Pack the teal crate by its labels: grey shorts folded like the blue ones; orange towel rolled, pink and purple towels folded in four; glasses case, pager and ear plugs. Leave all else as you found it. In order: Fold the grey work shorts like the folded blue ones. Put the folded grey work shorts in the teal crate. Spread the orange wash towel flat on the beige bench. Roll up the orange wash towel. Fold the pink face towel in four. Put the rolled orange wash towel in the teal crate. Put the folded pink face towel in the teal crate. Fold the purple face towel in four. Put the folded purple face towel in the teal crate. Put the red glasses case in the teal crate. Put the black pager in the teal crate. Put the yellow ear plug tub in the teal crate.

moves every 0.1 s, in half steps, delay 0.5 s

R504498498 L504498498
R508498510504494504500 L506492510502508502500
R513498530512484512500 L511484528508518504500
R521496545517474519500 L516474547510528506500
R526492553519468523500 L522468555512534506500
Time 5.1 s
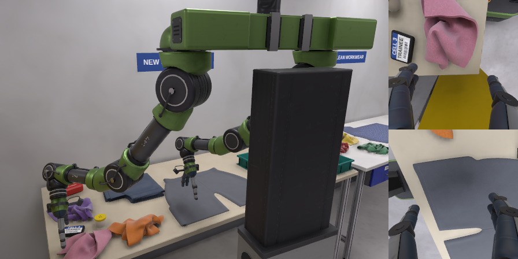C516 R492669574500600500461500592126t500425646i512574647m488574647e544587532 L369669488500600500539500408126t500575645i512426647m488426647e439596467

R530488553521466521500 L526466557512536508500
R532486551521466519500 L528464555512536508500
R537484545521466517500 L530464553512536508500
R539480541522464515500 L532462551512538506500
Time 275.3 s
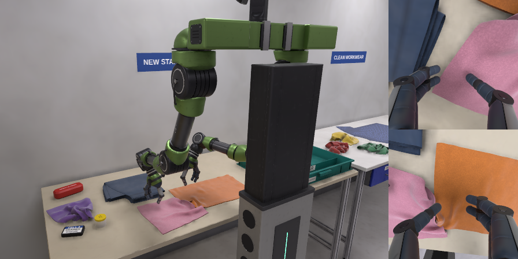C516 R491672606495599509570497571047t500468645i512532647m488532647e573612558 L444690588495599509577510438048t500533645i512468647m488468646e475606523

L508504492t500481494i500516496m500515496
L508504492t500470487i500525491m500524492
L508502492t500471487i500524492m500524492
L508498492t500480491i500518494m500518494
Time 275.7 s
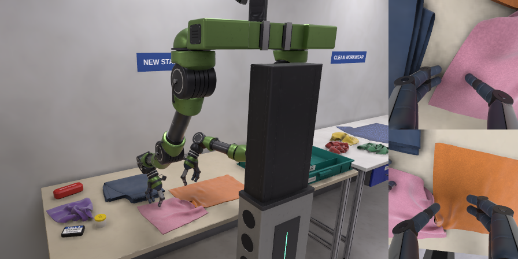C516 R491672607495599509570497571050t500466645i512533647m488533647e573612558 L445695588499600501575501434042t500530645i512471646m488471646e471600532

L508496492t500487495i500513496m500513496
L508498492t500486495i500514496m500514496
L508498492t500484493i500515494m500515494
L508498492t500483491i500517493m500517493
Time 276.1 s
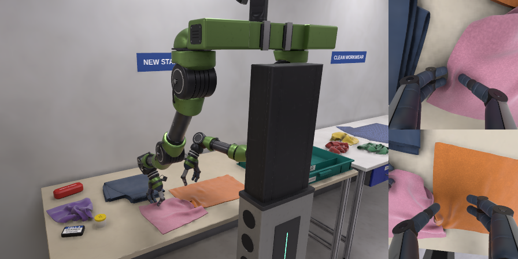C516 R491672607495599509570497571050t500466645i512533647m488533647e573612558 L446696587500600501575501434001t500507637i512489641m488488641e472601530

L508498492t500481490i500519492m500518492
Lt500482490
L506500494i500518492
Lt500483491i500517492m500517493
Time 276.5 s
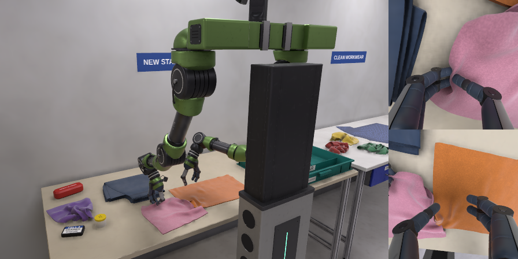C516 R491672607495599509570497571050t500466645i512533647m488533647e573612558 L447695587499600501575501434000t500506639i512490643m488490643e473603529

Lt500485493i500515493m500515494
Lt500482491i500518492m500517493
Lt500480489i500520491m500519491
Lt500479488i500521490m500520490
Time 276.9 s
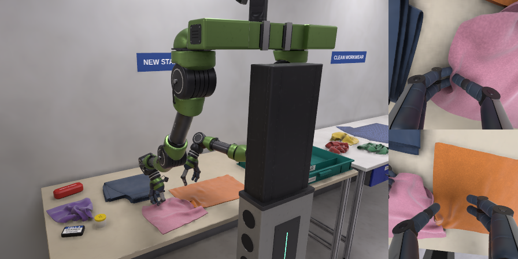C516 R491672607495599509570497571050t500466645i512533647m488533647e573612558 L448695586499600502575502434000t500506640i512491644m488490644e474604527

Lt500479487
Li500521489m500521490
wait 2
L504484494506498504500
L506468490514496508500
L508456488520496511500
L508450486522494513500
L511444480524492513500
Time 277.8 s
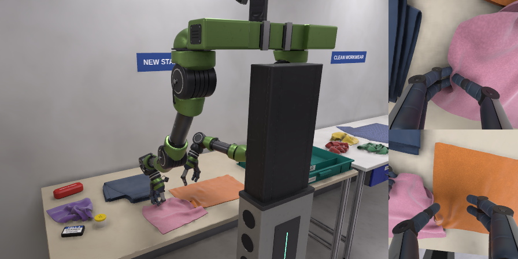C516 R491672607495599509570497571050t500466645i512533647m488533647e573612558 L449695585499600502575502434000t500506640i512490645m488491644e474604527

L515442476526488511500
L517440473528486511500
L519438471528486511500
L519438471528486511500
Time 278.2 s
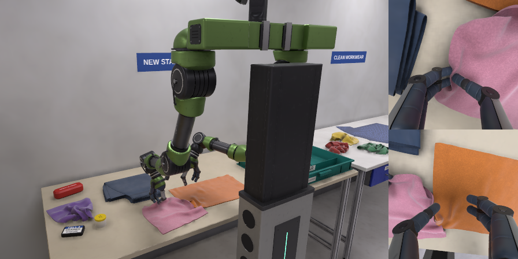C516 R491672607495599509570497571050t500466645i512533647m488533647e573612558 L449691585495600509576509435000t500506641i512490645m488491645e478608520

L519438471528486511500
L517438469528484511500
L517440471528486509500
L513456478520490507500
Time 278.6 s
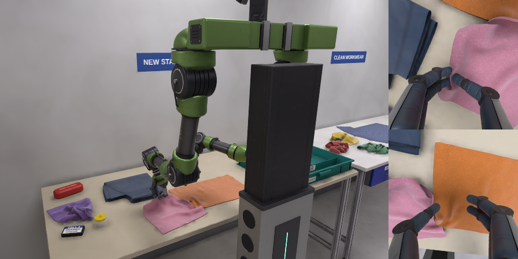C516 R491672607495599509570497571050t500466645i512533647m488533647e573612558 L451682581488597522579523443000t500506640i512490645m488491645e485613506

hold
hold
hold
hold
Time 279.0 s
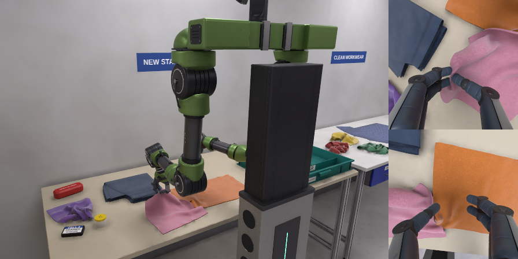C516 R491672607495599509570497571050t500466645i512533647m488533647e573612558 L454672577480591535581536454000t500506640i512490645m488491645e493615492

hold
hold
hold
L502498496
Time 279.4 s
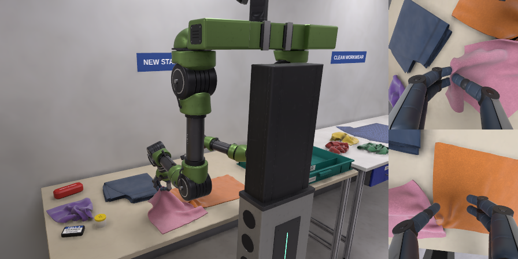C516 R491672607495599509570497571050t500466645i512533647m488533647e573612558 L455667575477588540582540459000t500506640i512490645m488491645e497616486

hold
hold
hold
hold
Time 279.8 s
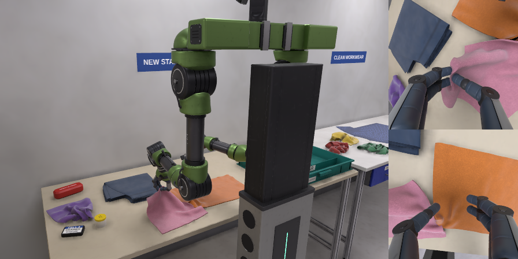C516 R491672607495599509570497571050t500466645i512533647m488533647e573612558 L455667575476588540582540459000t500506640i512490645m488491645e497616485

hold
hold
hold
hold
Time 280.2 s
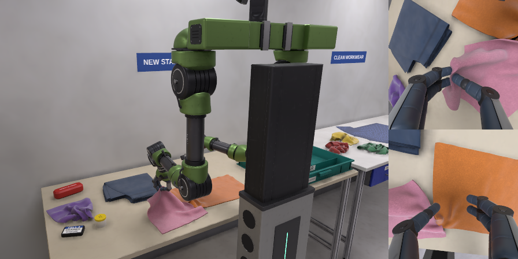C516 R491672607495599509570497571050t500466645i512533647m488533647e573612558 L455667575477588540582540459000t500506640i512490645m488491645e497616485

hold
hold
hold
hold
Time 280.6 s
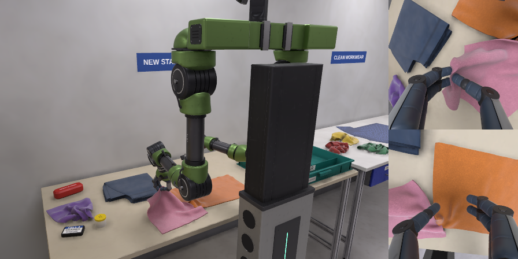C516 R491672607495599509570497571050t500466645i512533647m488533647e573612558 L455667575477588540582540459000t500506640i512490645m488491645e497616485

L498512504494502498500
L494526512488506496500
L491536516482510493500
L489540520480512493500
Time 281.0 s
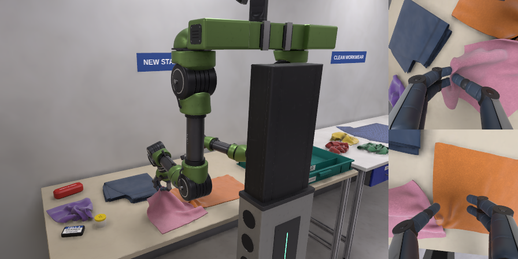C516 R491672607495599509570497571050t500466645i512533647m488533647e573612558 L455667575477588540582540459000t500506640i512490645m488491645e497616485

L489542520478512493500
L489544518478512493500
L489544518478512493500
L489544518480512493500
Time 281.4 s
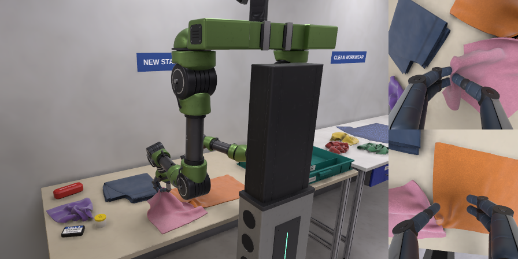C516 R491672607495599509570497571050t500466645i512533647m488533647e573612558 L454670576478590537582538456000t500506640i512490645m488491645e496616487

L489542518480510491500
L487542520480508491500
L485542520480508491500
L483542521482508491500
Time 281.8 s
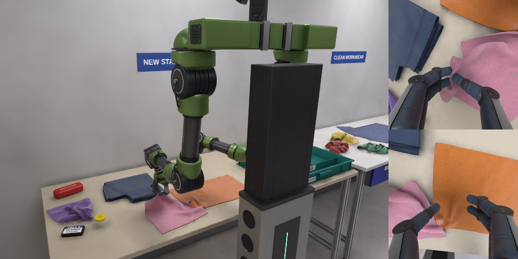C516 R491672607495599509570497571050t500466645i512533647m488533647e573612558 L452678579485595526579528446000t500506640i512490645m488491645e489615499

L483542521482508491500
L485538520482508491500
L490526512
hold
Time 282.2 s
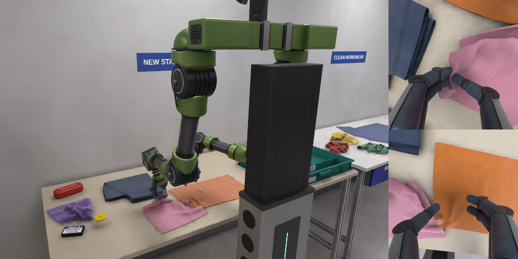C516 R491672607495599509570497571050t500466645i512533647m488533647e573612558 L450686582491598516577517439000t500506640i512491645m488491645e483612510

L500504500498502498500
hold
hold
hold
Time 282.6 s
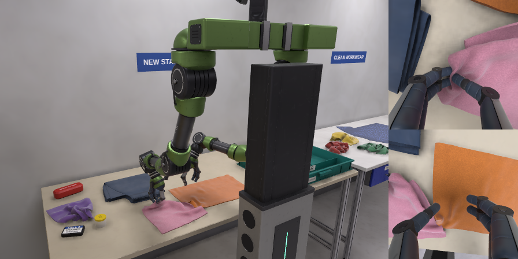C516 R491672607495599509570497571050t500466645i512533647m488533647e573612558 L447692585495600508575509435000t500506640i512491644m488491645e478608519

L496498504t500481490i500519491m500518491
L494496506t500493497i500508496m500507496
L490496508t500511504i500493501m500492501
L490496510t500513505i500492502m500491502
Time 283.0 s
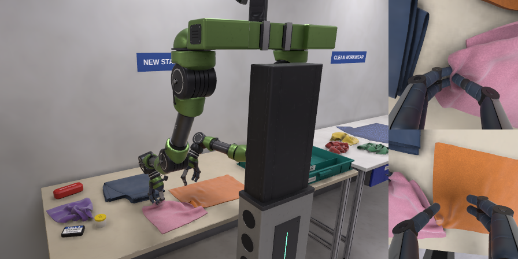C516 R491672607495599509570497571050t500466645i512533647m488533647e573612558 L447693586497600506575506434000t500506640i512491644m488491645e476606523

L490496510t500524505i500482502m500482502
L490492508502500502500t500510502i500492501m500493501
L486474500508496506500t500511500i500489500m500490500
R500500498500498500500 L482454491516492509500t500508500i500491500m500491500
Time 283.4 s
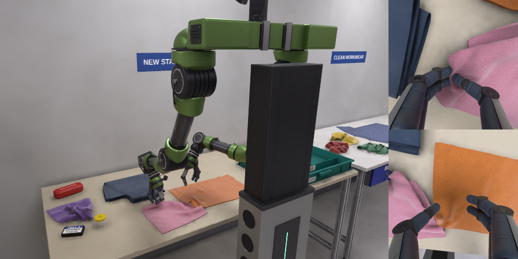C516 R491672607495599509570497571050t500466645i512533647m488533647e573612558 L446693587497600506575506434001t500507641i512489645m488489645e475605524

R496502498502486500500 L477452479518492509500
R492506496506472500500i500499500m500499500 L471460473514492506500t500504500
R488510498508462498500 L465470469510494504500
R484514497508456498500 L463476471508494504500
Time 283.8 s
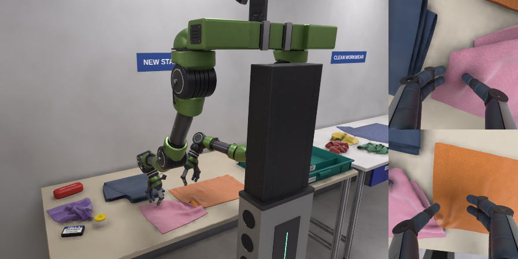C516 R491672607495599509570497571050t500466645i512533647m488533647e573612558 L444692588496600507575507434031t500525646i512477647m488477647e474604526

R484516499508454496500 L463478469508494504500
R484516497508454496500 L463478471508494504500
R484514495508454498500 L463478469506494502500
R486512496508456498500 L465478469506494502500
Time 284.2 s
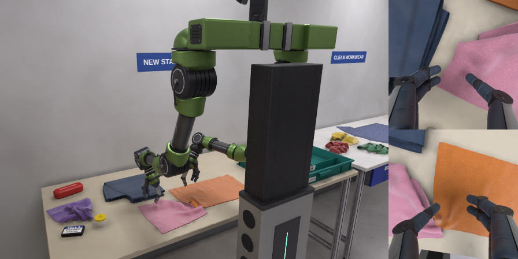C516 R490673606494599511561495579049t500466645i512533647m488533647e571612559 L439685585491598515577516439047t500533646i512469647m488468647e477609516

R490508498506468498500 L475484477
hold
hold
hold
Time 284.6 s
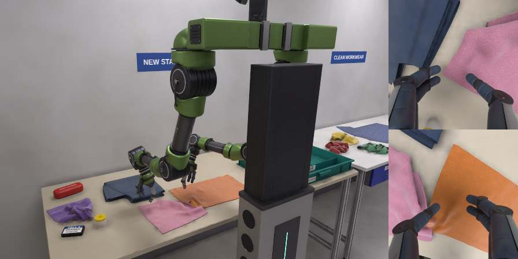C516 R488676607493599513542491590049t500466645i512532647m488532647e567610561 L434682581489598519579520442048t500533646i512468647m488468647e477610513

hold
hold
L502514504496506500500
L502530510492510498500
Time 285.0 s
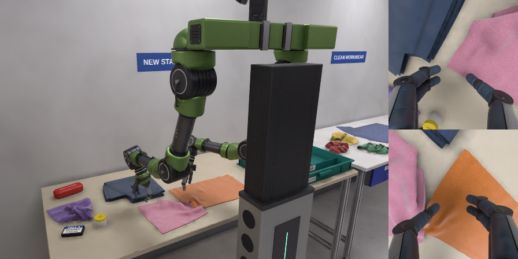C516 R486677606492598515526487596049t500466645i512532647m488532647e564609563 L429680578488597521580521444048t500533646i512468647m488468647e477611510

L499544516488516498500
L497550518484516495500
L499552518480516491500
L499550516476514487500
L502544510476510487500
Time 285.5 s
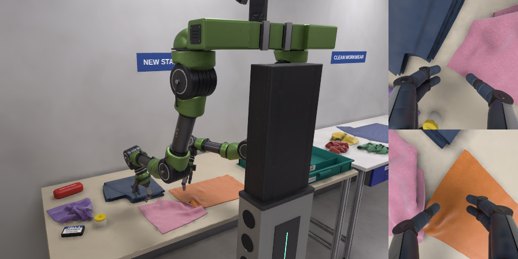C516 R486677606492598515526487596049t500466645i512532647m488532647e564609563 L429680578488597520580521443048t500533646i512468647m488468647e477611510

L502532504482506491500t500499500m500501500
L506518496t500494499i500504499m500505499
L508508492496500498500t500497500i500503500m500504500
L508506490t500494499i500505499m500505499
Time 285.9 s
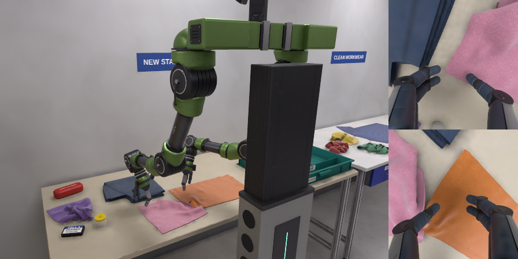C516 R486677606492598515526487596049t500466645i512532647m488532647e564609563 L429690581494599511574512434048t500533646i512468647m488468647e469604523

L506504492t500485496i500512497m500512497
L506504492t500497501i500504500m500504500
L506502494t500497500i500503500m500503500
L508500494t500486496i500511498m500512497
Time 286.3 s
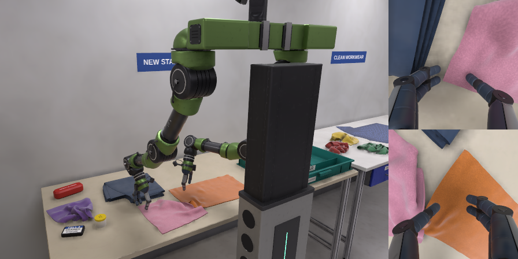C516 R486677606492598515526487596049t500466645i512532647m488532647e564609563 L429694582499600502572502431043t500531645i512470646m488471646e463598531

L510502490t500474488i500522492m500523492
L510502492t500473486i500524491m500524491
L508500492t500481490i500518493m500518493
L508498492t500485493i500514495
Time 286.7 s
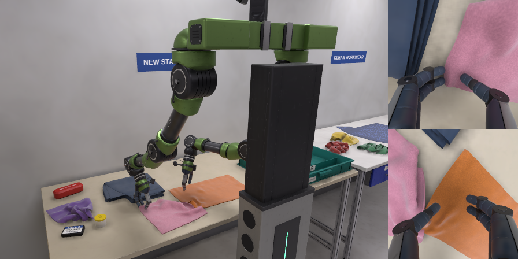C516 R486677606491598515526487596049t500466645i512532647m488532647e564609563 L430695581500600501572501431026t500521643i512478645m488479645e463598531

L508498492t500484493i500514495m500515494
L508498492t500483491i500516494m500516493
L508498494t500482490i500517493m500518492
Lt500482490m500517492
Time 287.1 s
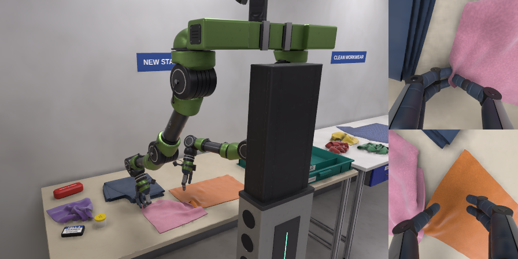C516 R486677606492598515526487596049t500466645i512532647m488532647e564609563 L431695580499600502572502431000t500506638i512491641m488491642e465600529

L504498496t500483491i500515493m500516493
Lt500485493i500514494m500515494
Lt500483491i500515493m500517493
Lt500480489i500518492m500519491
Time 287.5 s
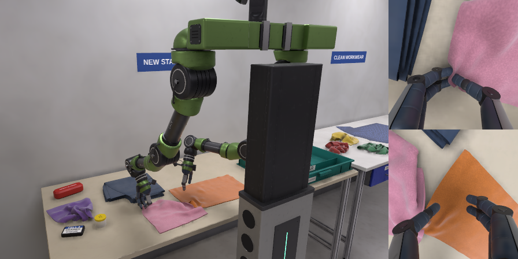C516 R486677606492598515526487596049t500466645i512532647m488532647e564609563 L432695579499600502573502431000t500506639i512491643m488491643e466601527

Lt500479488i500519491m500520490
hold
Lt500479487i500519490
Lm500521489
hold
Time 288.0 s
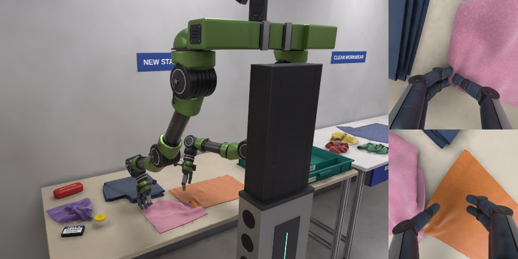C516 R486677606492598515526487596049t500466645i512532647m488532647e564609563 L433695578499600502573502431000t500506641i512492644m488492644e467602526

hold
L500486494506496504500
L498472488514492506500
L497462484518490511500
L497456482522488511500
L495454478522488511500
L495456474522486509500
L495456470520486509500
L495456468520484509500t500479487
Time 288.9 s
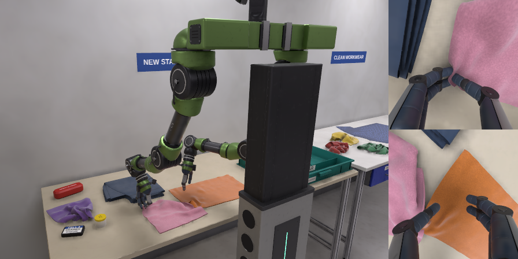C516 R486677606492598515526487596049t500466645i512532647m488532647e564609563 L432694578498600504574505432000t500505640i512492644m488492644e469604523

L495456468522484509500
L495456468522486509500
L497456468522486507500i500520490
L497458470520486507500t500479487
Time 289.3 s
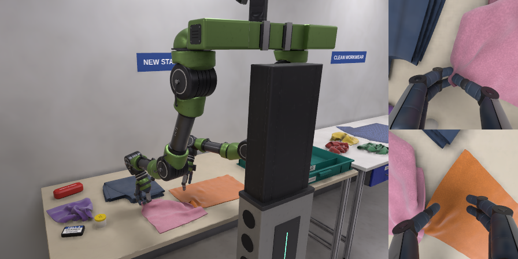C516 R486677606492598515526487596049t500466645i512532647m488532647e564609563 L431686574491598517578518440000t500505640i512492644m488492644e477611509

L499470478
hold
L500492494504498502500
hold
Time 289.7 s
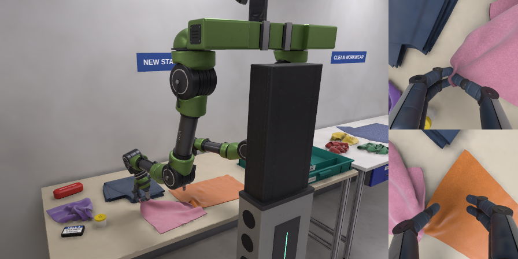C516 R486677606492598515526487596049t500466645i512532647m488532647e564609563 L430680570485595526581527448000t500505640i512492644m488492644e482613502

hold
hold
R504498498 L502500500
R508498500 L506500500 B501502500
